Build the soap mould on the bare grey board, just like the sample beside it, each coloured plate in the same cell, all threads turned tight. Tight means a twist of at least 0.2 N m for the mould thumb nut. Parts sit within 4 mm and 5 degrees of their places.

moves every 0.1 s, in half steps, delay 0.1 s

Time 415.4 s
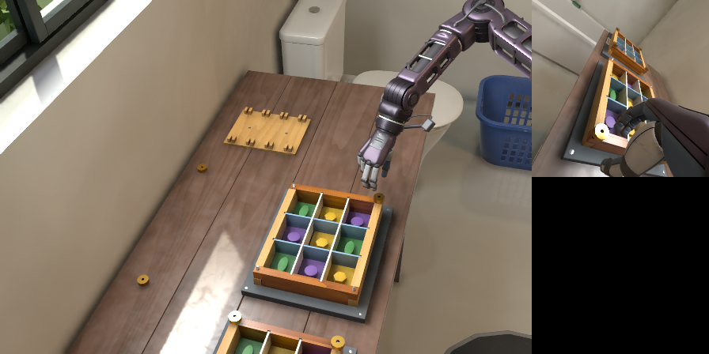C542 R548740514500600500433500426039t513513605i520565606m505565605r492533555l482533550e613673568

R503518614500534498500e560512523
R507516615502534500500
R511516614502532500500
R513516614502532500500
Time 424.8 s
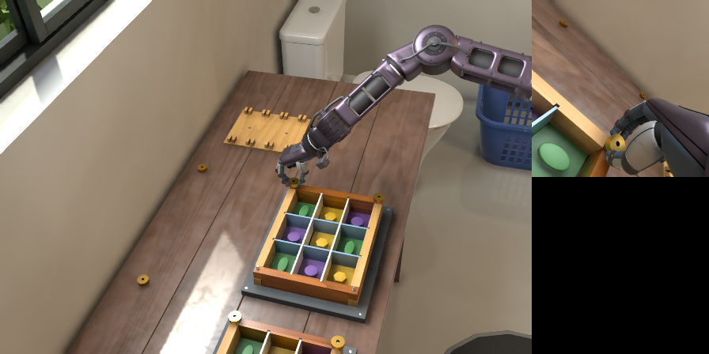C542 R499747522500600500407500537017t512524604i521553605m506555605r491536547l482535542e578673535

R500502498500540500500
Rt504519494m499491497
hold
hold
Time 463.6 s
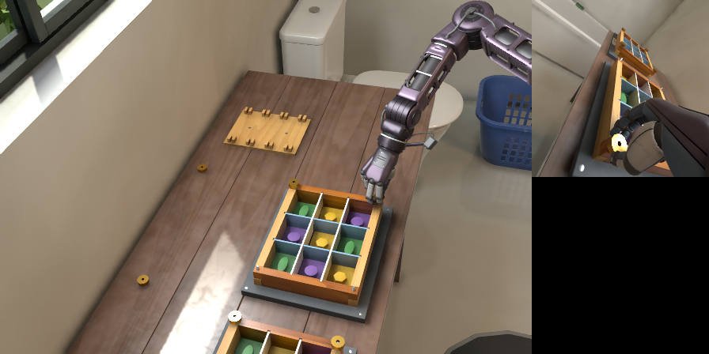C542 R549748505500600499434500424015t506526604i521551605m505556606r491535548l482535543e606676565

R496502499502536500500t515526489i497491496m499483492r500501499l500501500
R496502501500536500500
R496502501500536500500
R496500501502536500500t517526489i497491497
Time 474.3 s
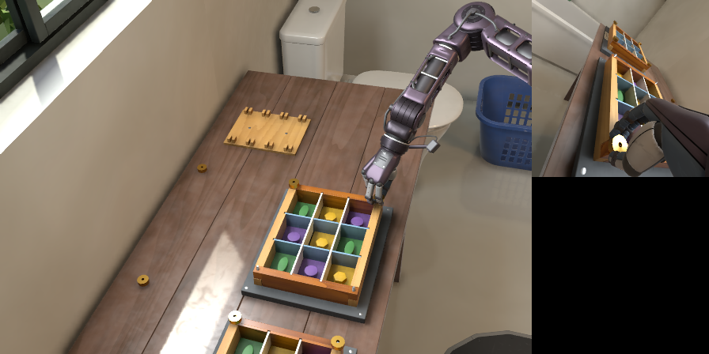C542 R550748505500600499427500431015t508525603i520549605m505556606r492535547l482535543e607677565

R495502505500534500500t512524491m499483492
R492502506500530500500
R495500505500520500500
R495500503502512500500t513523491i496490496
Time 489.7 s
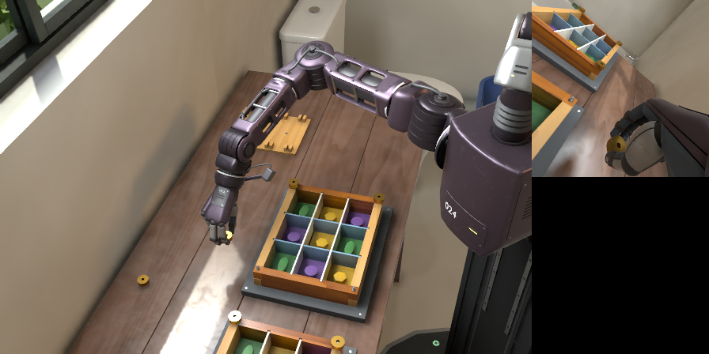C542 R464742473500600500462500408017t512523604i520551605m505554605r491536547l482535543e515683542

R531494466500436500500
R528492468500436500500
R530494470500436500500
R530494470500436502500
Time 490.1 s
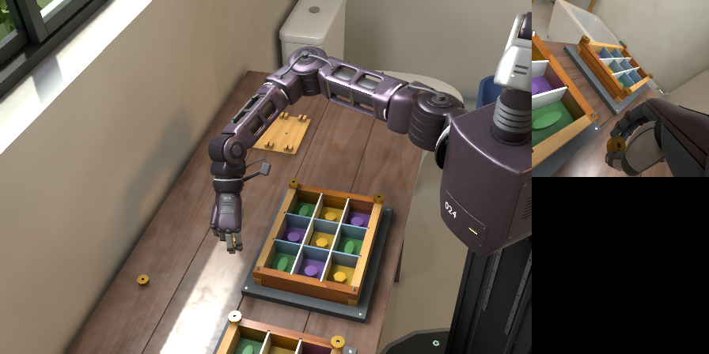C542 R469740467500600500504500400017t512523604i520551605m505554605r491536547l482535543e510683537

R529496472500438500500
R529494474500436500500
R529496476500438500500
R527502476500440502500
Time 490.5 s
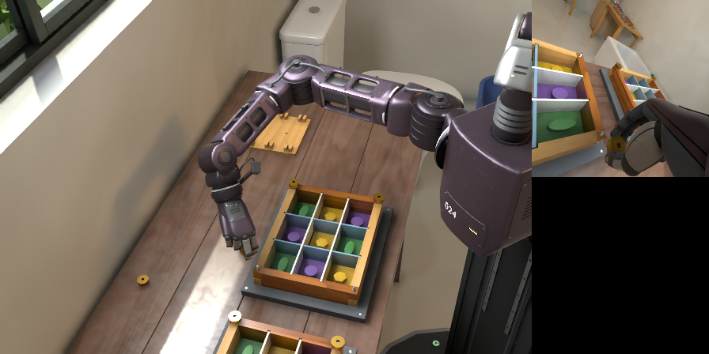C542 R474739463500600499541499409017t512523604i520551605m505554605r491536547l482535543e506684532

R526508480500446500500
R520516484500458500500
R513520489500472500500
R507522496500484500500
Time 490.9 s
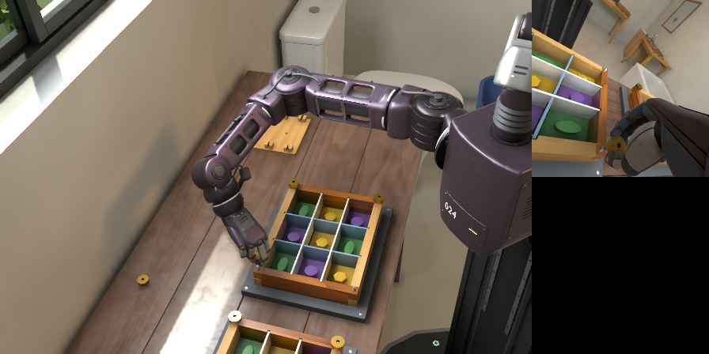C542 R478741459500600499569499428017t512523604i520551605m505554605r491536547l482535543e502686524

R505518497
R502512499
R502508499m500490496
hold
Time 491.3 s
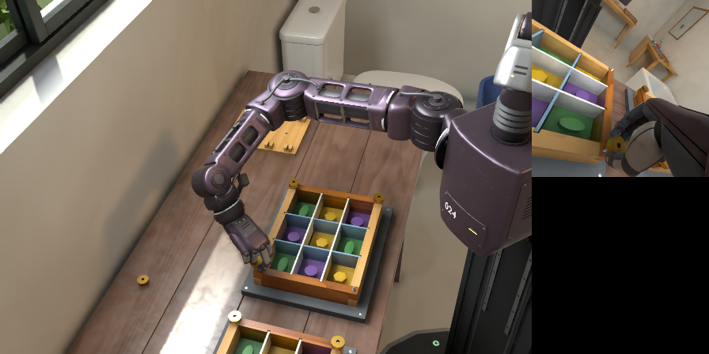C542 R479744459500600499573499431017t512523604i520551605m505554605r491536547l482535543e501687522

Re495468497
hold
hold
hold
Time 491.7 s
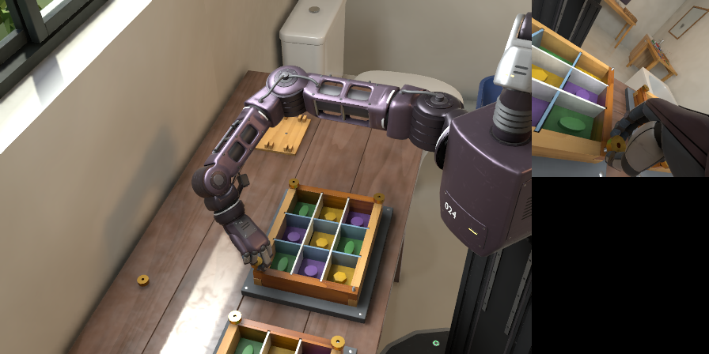C542 R479744459500600499573499431017t512523604i520551605m506554605r491536547l482535543e500684521

hold
R504508501
R505512503
R504516501
R502514500501502502500
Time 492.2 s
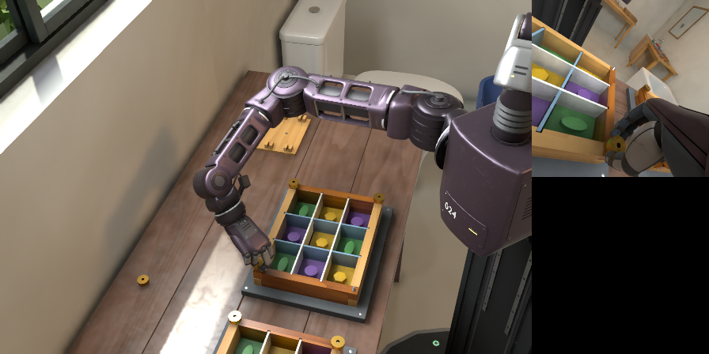C542 R479746459500600499573499431017t512523604i520551605m506554605r491536547l482535543e500684522

R502510499502522500500t502518495i499494498m499490495
R503504497502546500500
R503502497502562499500
R501502496500568500500
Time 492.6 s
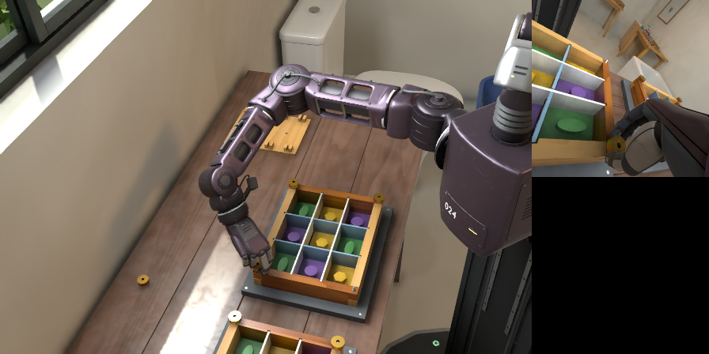C542 R479747459500600500557500418017t511523604i520551605m505553605r491536547l482535543e502685524

R501502496500568500500
R500502498500566500500
R500502498500560500500
R500502498500556500500
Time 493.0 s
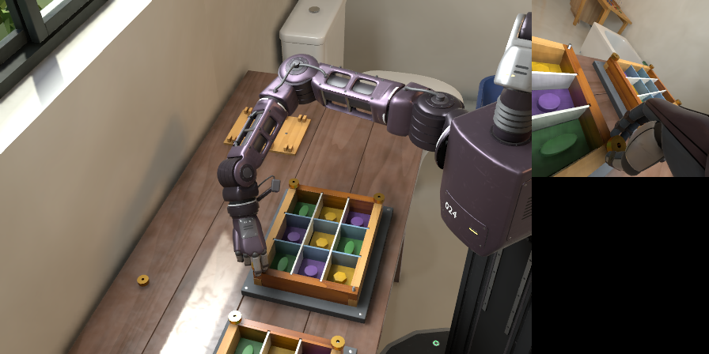C542 R479747459500600501515501401016t511523604i520551605m505554605r491536547l482535543e507684532

R500502498500550500500
R500502498500546500500
R500502498500542500500e510482509
R500502498500540500500
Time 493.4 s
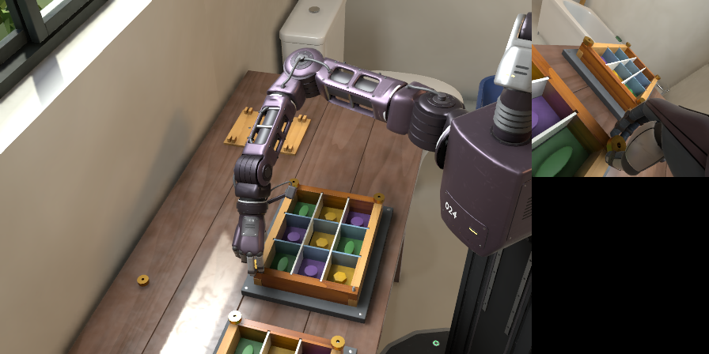C542 R479747458500600500479500402016t511523604i520551605m505554605r491536547l482535543e510682537

R499502498500538500500
R499502498500538498500
R500502498500538500500
R500502498500536500500
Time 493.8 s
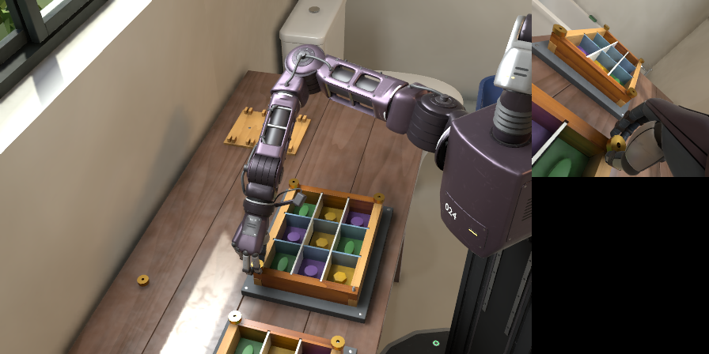C542 R479747458501600500457501410017t512523604i520551605m505554605r491536547l482535543e511681537

R500502500500524500500t503517495
R500502500500510500500
hold
hold
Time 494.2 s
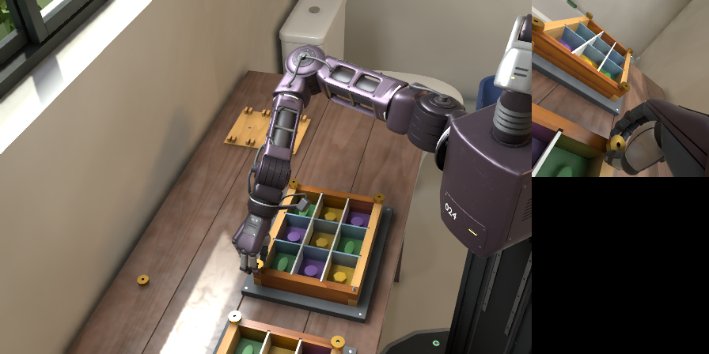C542 R479747458500600500445500416017t513523604i520551605m505554605r491536547l482535543e511682537

R496502493t501513496i499495498m500492497
R489502487t500504499i500498499m500497499
R486500482t500499500i500501500m500502500
R485500478t499499500i500505501m500505501
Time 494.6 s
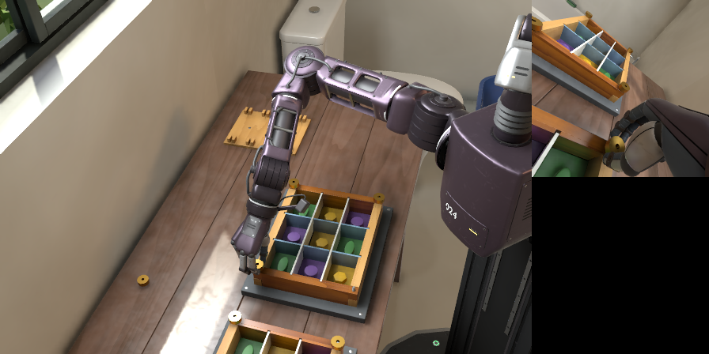C542 R478747457500600500445501416021t514517605i520550605m505552604r491536547l482535543e510682536

R494502474t499500499i500507501m500508501
R504504474500498500500t498500499i500512500m500509501r500499503l500499503
R509504473500496500500t499505499l500499502
R504502474t501509499r500498506l500499503
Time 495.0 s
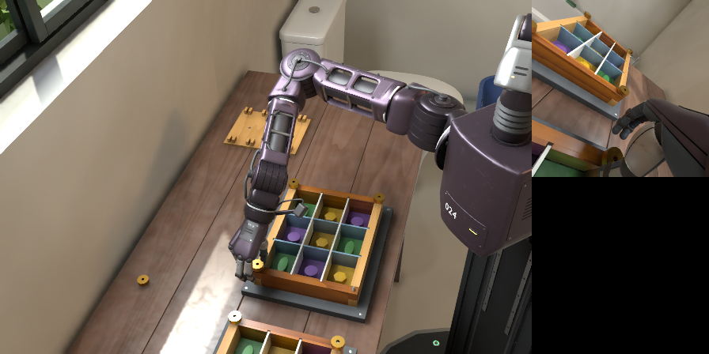C542 R478747454501600501446501416041t511507605i520560605m505561605r491535548l481535544e508681534

R496502476t501511499i500502500l501498503
R486502482500496502500t500513499r500500503l501498503
R479502493t498513499r500500502l501499503
R475502502500496502500t496511499
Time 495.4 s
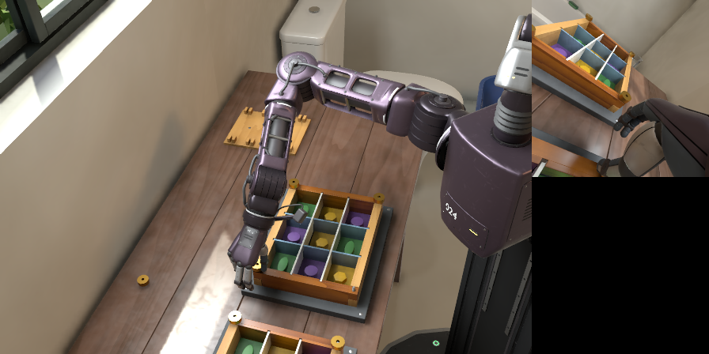C542 R477747450500600501447501415038t518513604i520564605m505563605r491534553l482533548e506681530

R475502510t492507499r500500502
R480504516500496500500t491501500l500500501
R489504520t492496500l500500501
R500504518500496500500t495493501
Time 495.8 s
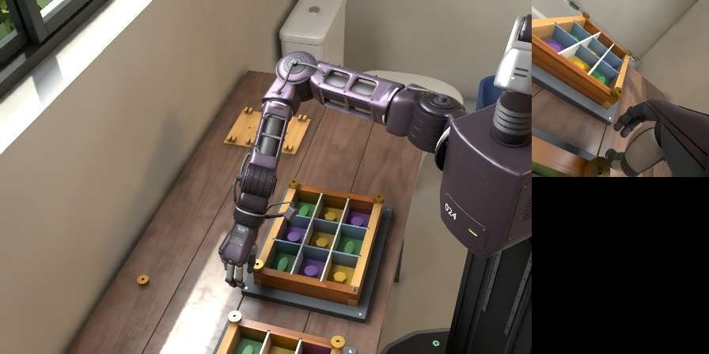C542 R472747452500600501449501414027t512524603i520564605m505563605r491534555l482533549e506681530

R509502515500496500500t498493501
R517502508t500493501
R522500501500498500500t501494501
R526500494500498500500t503494501
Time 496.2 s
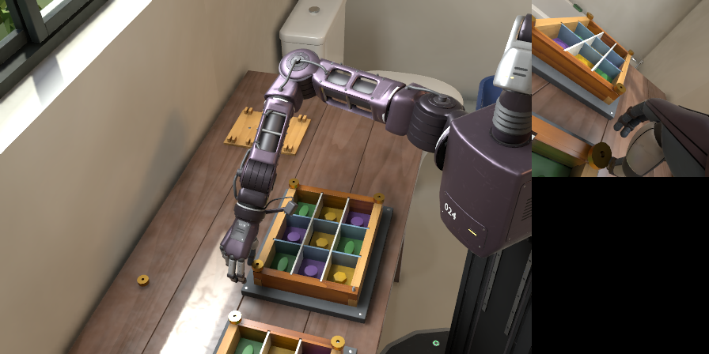C542 R473747455500600500451500413033t507518604i520564605m505563605r491534555l482533550e508681533

R528502488500498500500t506495501
R528502480500498500500t509497501
R522502477500496500500t512501501
R513500474t514506501
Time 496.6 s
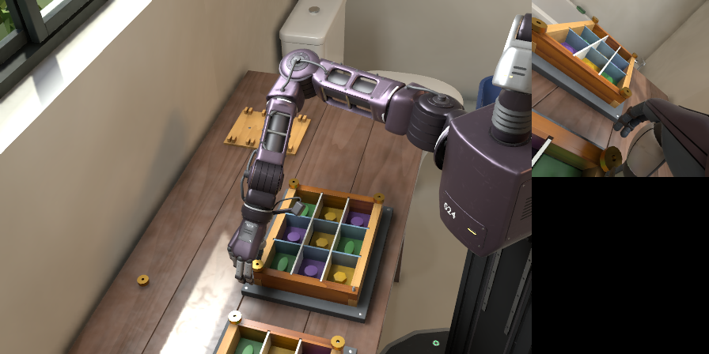C542 R478747454500600501452500412046t505505604i520564605m505563605r491534555l482533550e508682534

R497500477t511511500
R488502483500498500500t506512500
R481502493t501509499
R477502501500498500500t498506500
